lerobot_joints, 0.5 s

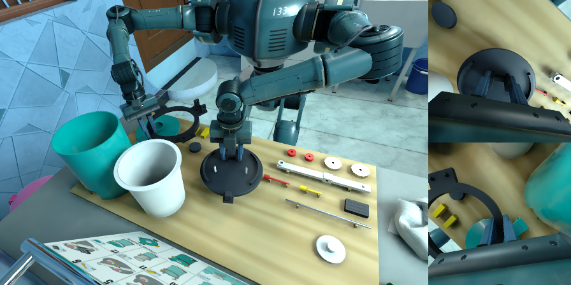R joints 102 62 -112 106 -84 63 -19, 463 -266 91, 12 21 -97, 87 -50 0, 16. L joints 99 17 -110 92 -82 72 -90, 456 29 80, 0 -1 -100, -30 95 -1, 38. Torso joints 360. Base. Camera 874 213 583, -62 -36 -70, -42 90 -9
{"right_j1.pos": 101.6, "right_j2.pos": 62.1, "right_j3.pos": -112.3, "right_j4.pos": 106.3, "right_j5.pos": -83.6, "right_j6.pos": 63.5, "right_j7.pos": -18.8, "right_grip.pos": 14, "left_j1.pos": 98.7, "left_j2.pos": 16.6, "left_j3.pos": -109.6, "left_j4.pos": 91.6, "left_j5.pos": -81.5, "left_j6.pos": 72.3, "left_j7.pos": -90.5, "left_grip.pos": 35, "t1.pos": 359.8, "forward.pos": 0.0, "left.pos": 0.0, "turn_left.pos": 0.0}

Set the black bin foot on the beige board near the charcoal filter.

{"right_j1.pos": 101.7, "right_j2.pos": 62.1, "right_j3.pos": -112.2, "right_j4.pos": 106.1, "right_j5.pos": -83.3, "right_j6.pos": 63.8, "right_j7.pos": -19.0, "right_grip.pos": 0, "left_j1.pos": 97.6, "left_j2.pos": 14.0, "left_j3.pos": -110.0, "left_j4.pos": 101.1, "left_j5.pos": -85.7, "left_j6.pos": 70.6, "left_j7.pos": -95.4, "left_grip.pos": 1, "t1.pos": 360.1, "forward.pos": -0.1, "left.pos": 0.1, "turn_left.pos": 0.0}
